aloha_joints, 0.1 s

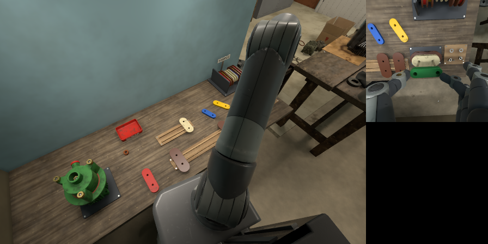R joints 43 45 -15 72 -10 74 6, 475 -530 209, 0 -2 -100, 9 -100 2, 70, tips 0 -52 175, 30 95 176, 0 41 172, -30 103 173. Torso joints 795. Base. Head -23 55. Camera 6 129 853, 53 -22 -82, -39 -92 0
[0.750, 0.793, -0.255, 1.260, -0.170, 1.289, 0.103, 0.46, 0.000, -0.052, 0.175, 0.030, 0.095, 0.176, 0.000, 0.041, 0.172, -0.030, 0.103, 0.173, 0.795, 0.000, 0.000, 0.000, -0.399, 0.958]

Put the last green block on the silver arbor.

[0.749, 0.794, -0.255, 1.262, -0.168, 1.285, 0.104, 0.36, 0.000, -0.046, 0.175, 0.030, 0.095, 0.176, 0.000, 0.030, 0.170, -0.030, 0.107, 0.171, 0.794, 0.000, 0.000, 0.000, -0.399, 0.958]
